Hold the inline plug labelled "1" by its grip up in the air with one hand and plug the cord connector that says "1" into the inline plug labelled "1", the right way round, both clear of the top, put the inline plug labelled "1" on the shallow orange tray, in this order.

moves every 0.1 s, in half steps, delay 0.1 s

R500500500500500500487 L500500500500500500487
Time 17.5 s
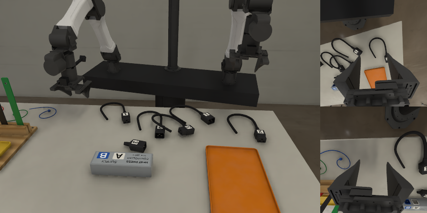C529 R415618483500600500597500474075 L579585470501600499596499473075

R509498496496498499500 L494504499496496499500
R522496490488494500500 L484510497488492500500
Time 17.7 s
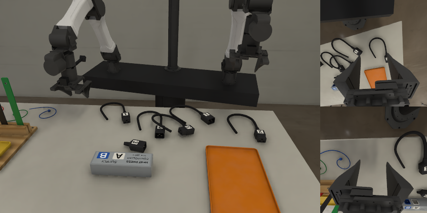C529 R415618483500600499597500474063 L579585470501600499596499473064

R538494485482490500500 L474520497482484498500
R551490480475486501500 L464528495476480497500
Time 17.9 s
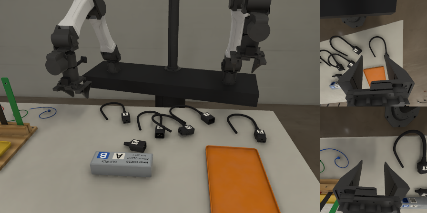C529 R417618482500600495597499476062 L577586469501600495597498477062

R558490475471484500500 L461532492472476496500
R558492475471484500500 L461534490472474498500
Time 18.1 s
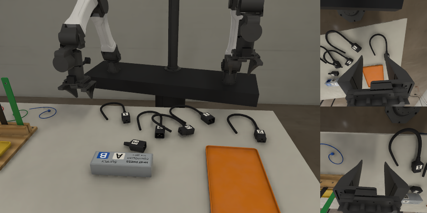C529 R423618480500599487598497482062 L573589468502599487599496484062

R558492475471484500500 L460534488472474498500
R558490477472484498500 L461534490472476496500
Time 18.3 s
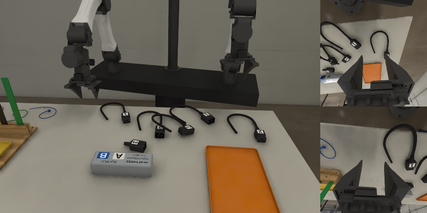C529 R428617477501598478599496488062 L569593467504597478600494494062

R560490477472484498500 L459534490472476496500
R560490475471486500500 L461534490472474498500
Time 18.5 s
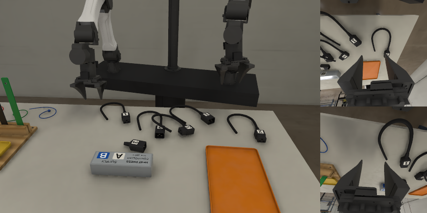C529 R434617475503595469600495494062 L565596466508595470600493503062

R560492475471486500500 L460536488472474496500
R560494475471484500500 L459542490475474495500
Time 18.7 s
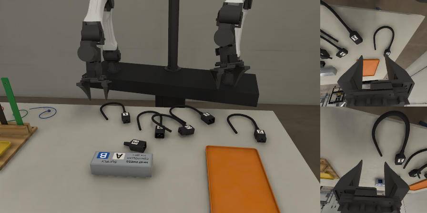C529 R439616473504592461600495499062 L561599465512592462599493512062

R558496477473484501500 L461544490475476495500
R558496475471482502500 L461548492475474495500
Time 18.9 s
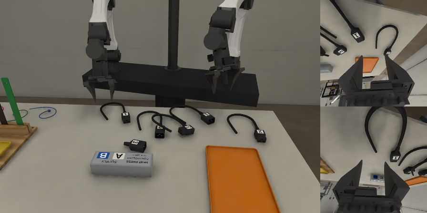C529 R445616470507588453600495505062 L557603464516588455597493522062

R556502476473482503500 L460550494475476495500
R555514478475482503500 L460550494473476495500
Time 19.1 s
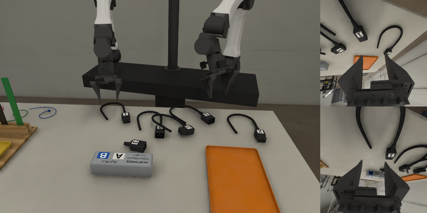C529 R451616468510583446599496512062 L553607463522583449595494531062

R551518482477486502500 L466548495475478495500
R546518483479488502500 L471544494478480496500
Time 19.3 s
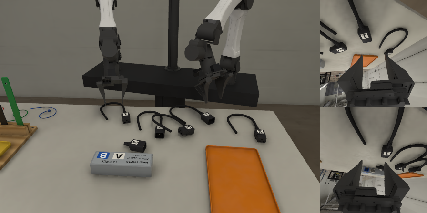C529 R456618466513579439598498517062 L548612463527578444592496539062

R535518489485490501500 L478536496484486497500
R524520495491492502500 L488528498488490498500
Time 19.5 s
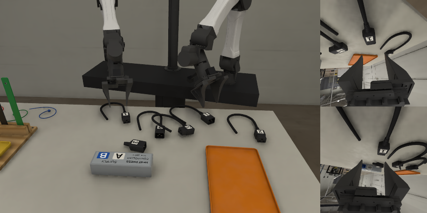C529 R461618463515574434598499521062 L545616462531574441589498545062

R512518500 L496518499
L500512500496498497500
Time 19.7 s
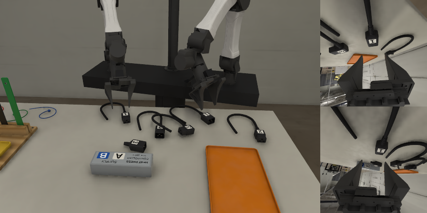C529 R463619463516572432597500523062 L544618462533572439588500548062

R501512504502498502500
L502506502
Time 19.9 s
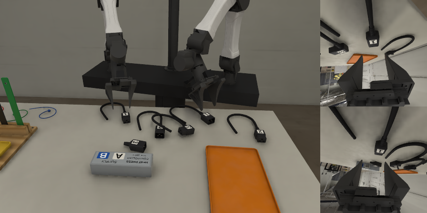C529 R463619463516572432597500523062 L544618461533572439588500548062

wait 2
R503512505 L502506502
R511524508501500496500 L498516510497502504500
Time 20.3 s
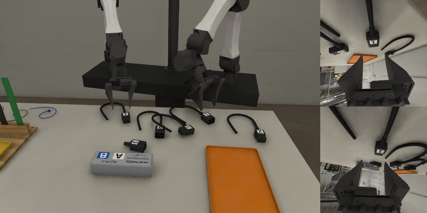C529 R463619463516572432597500523062 L544618461533572439588500548062

R520538512500500490500 L493528515495504507500
R522552513500502490500 L496546518496504507500
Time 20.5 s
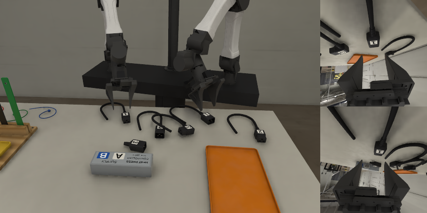C529 R464620463517571432597499523062 L544619462532572438588501547062

R518556512500502492492 L497554514499502506492
R513550509 L500552510
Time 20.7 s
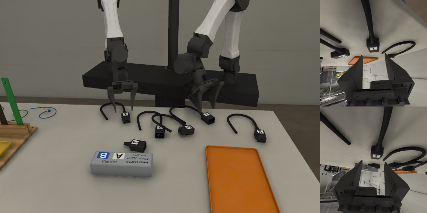C529 R466625464519570431597496523062 L543623464530571437589504546062

R507540507 L500542508
R505528505 L501528506
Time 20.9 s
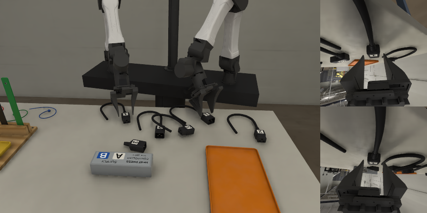C529 R467629464520570431597494522054 L543628464529571436589505546054

R501522506 L501520504
hold
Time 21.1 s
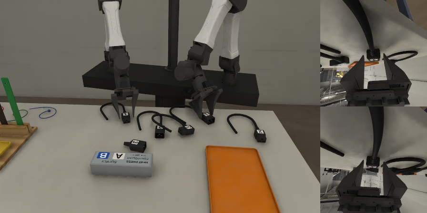C529 R467631464520569431597494522054 L543630464529571436589505546054

hold
hold
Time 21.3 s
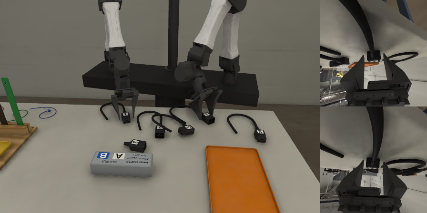C529 R467632464520569431597494522054 L543631464529571436589505546054

R501510506502500498460 L501508504502500498460
R501510506502500498460 L501508504502500498460
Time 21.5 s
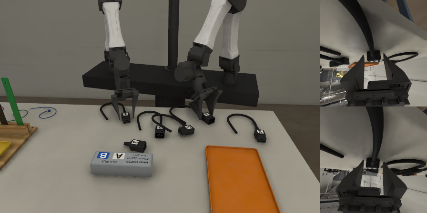C529 R467632464520569431597494522054 L543631464529571436589505546054

R503510505502500498460 L501506504500500500460
R503510505502500500490 L499504504500500500490
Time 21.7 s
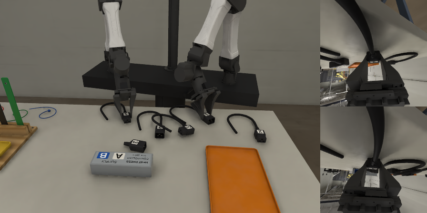C529 R467632464521569431597494522032 L543631464529571436589505546034

R501510504502500500490 L501504504502500500490
R501510504502500498490 L501504504502500500490
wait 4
R500466498496496499500 L490466498498508502500
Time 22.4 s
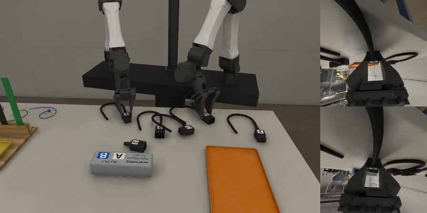C529 R467632464521569431597494523032 L543631464529571436589505546034

R500424492492492498500 L479428492495518503500
R502392490490488498500 L472400488495528505500
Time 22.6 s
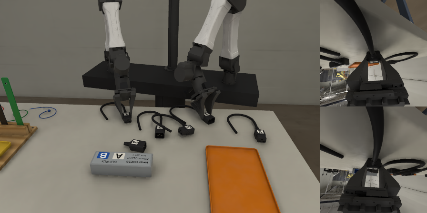C529 R467631465521569431597494523032 L543630465529571436589504545034

R501382486488484498500 L467398491495536505500
R498390489490482500500 L468408496495540503500
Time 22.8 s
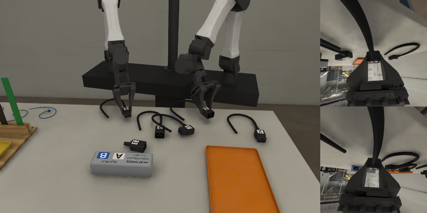C529 R467624466524569432596494527032 L542621464523570433593505537034

R496410497492482500500 L471426500496540501500
R497432504494482501500 L470440498496540501500
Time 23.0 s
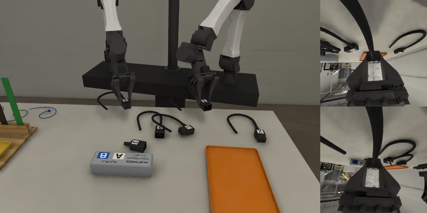C529 R467614465528568432594494533032 L539613463514570430597505524034

R499446506494482501500 L469450494495538503500
R499454504494484501500 L469460494495538503500
